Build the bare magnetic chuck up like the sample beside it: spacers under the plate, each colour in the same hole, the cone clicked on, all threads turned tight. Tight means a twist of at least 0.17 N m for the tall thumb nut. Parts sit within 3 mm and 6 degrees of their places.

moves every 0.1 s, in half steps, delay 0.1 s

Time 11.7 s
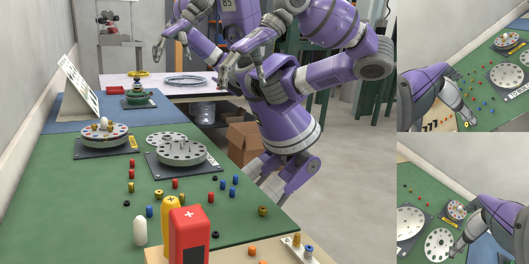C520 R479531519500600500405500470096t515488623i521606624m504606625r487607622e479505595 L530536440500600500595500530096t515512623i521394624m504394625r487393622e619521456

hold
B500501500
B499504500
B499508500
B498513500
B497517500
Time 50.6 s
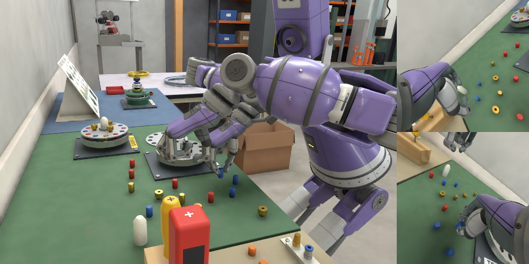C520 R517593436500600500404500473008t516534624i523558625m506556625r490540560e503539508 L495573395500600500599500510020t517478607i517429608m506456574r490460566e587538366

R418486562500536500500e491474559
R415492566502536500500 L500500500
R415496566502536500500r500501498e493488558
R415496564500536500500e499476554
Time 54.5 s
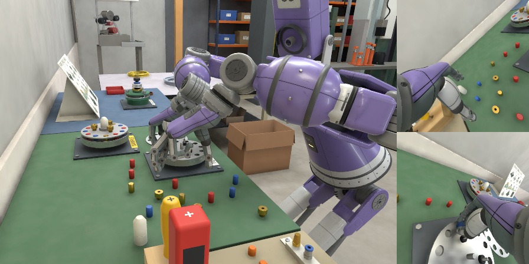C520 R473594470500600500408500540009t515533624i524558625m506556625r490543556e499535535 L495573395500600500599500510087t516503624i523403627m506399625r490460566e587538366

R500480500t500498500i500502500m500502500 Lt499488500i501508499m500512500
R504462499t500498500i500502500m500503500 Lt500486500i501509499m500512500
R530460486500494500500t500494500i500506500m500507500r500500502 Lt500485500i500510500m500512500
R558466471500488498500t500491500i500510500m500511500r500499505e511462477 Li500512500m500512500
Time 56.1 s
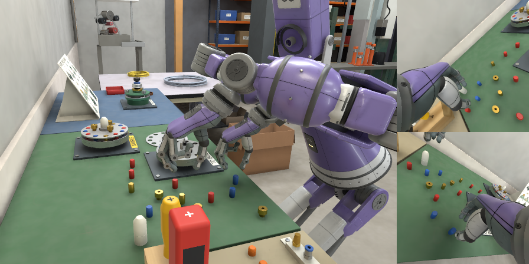C520 R529596442500600500400500505032t515523624i524570625m506570625r490540566e509530499 L495573395500600500599500510033t515477624i524429625m506429625r490459566e587538366

hold
hold
hold
hold
hold
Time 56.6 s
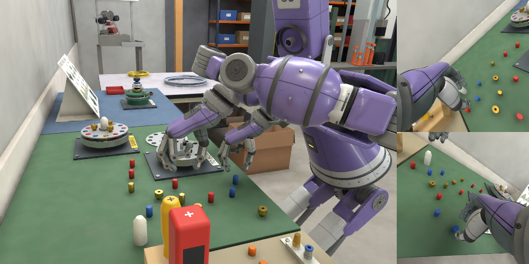C520 R530597442500600500400500505032t515523624i524570625m506570625r490540566e510531497 L495573395500600500599500510034t515478624i524429625m506429625r490460566e587538366

R500516500500498500500t500505500i500495500m500495500
R500532498e490532499
R500534498i500495500m500495500e491546495
R500526500t500504500i500495500m500495500e492538497
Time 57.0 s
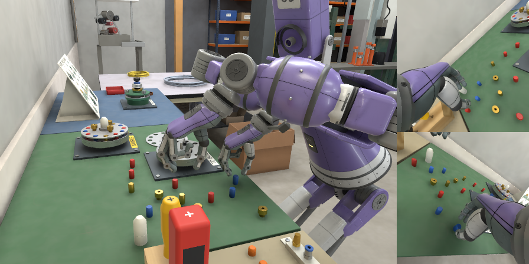C520 R530601441500600500400500504024t515527624i524566625m506566625r490540566e509534496 L495573395500600500599500510034t515478624i524429625m506429625r490460566e587538366

R500516500t500504500i500495500m500495500
R500510500i500495500m500495500
Rt500504500i500495500m500495500
Rt500504500i500495500m500495500
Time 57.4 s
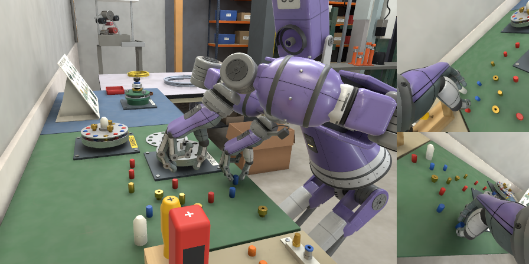C520 R530604441500600500400500504014t515531624i524560626m506560625r490540566e508539496 L495573395500600500599500510034t515478624i524429625m506429625r490460566e587538366

Rt500504500i500494500m500495500
Rt500499500i500494500m500500499
Rt500504499i499498499m500498499
Rt500509497i499498498m500497498r500501498
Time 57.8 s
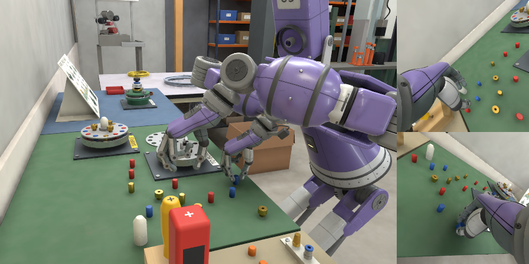C520 R530604441500600500400500504010t515531625i524555626m506558625r490540566e508539496 L495573395500600500599500510034t515478624i524429625m506429625r490460566e587538366

Rt501508498i499500499m500497499r500500497
Ri499498499r500500497
R500498500r500500497
R500494500r500500497
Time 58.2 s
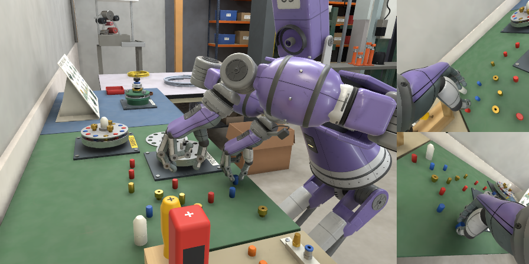C520 R530604441500600500400500504009t515534624i524557626m506558625r490540563e508539496 L495573395500600500599500510034t515478624i524429625m506429625r490460566e587539366

R500486500
R497476506500504500500r500501498
R474466533500516500500e492466531
R450462562500530500500e488432561
